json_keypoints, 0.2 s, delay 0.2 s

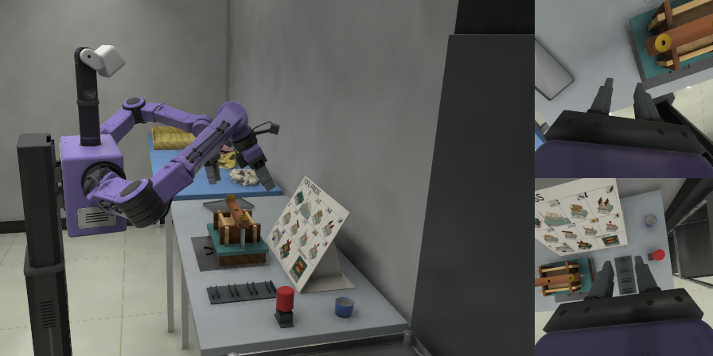R 485 -407 1142, 49 -5 -87, -13 -99 -2, 38. L 504 148 994, 18 -14 -97, -62 -78 0, 38. Base. Camera -39 -1599 1526, 39 88 -27, 92 -39 3
{"right": {"points": [426.6, -400.6, 1246.3, 488.9, -377.9, 1142.2, 481.2, -435.5, 1141.2]}, "left": {"points": [482.8, 164.5, 1110.9, 486.2, 125.7, 993.8, 522.1, 170.9, 994.1]}, "base": [0.0, 0.0, 0.000]}

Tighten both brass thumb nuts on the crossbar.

{"right": {"points": [458.5, -306.3, 1191.1, 498.2, -281.9, 1076.8, 489.4, -339.4, 1076.2]}, "left": {"points": [532.0, 60.8, 1105.2, 516.5, 37.0, 985.1, 552.3, 82.3, 985.3]}, "base": [0.1, 0.0, 0.001]}
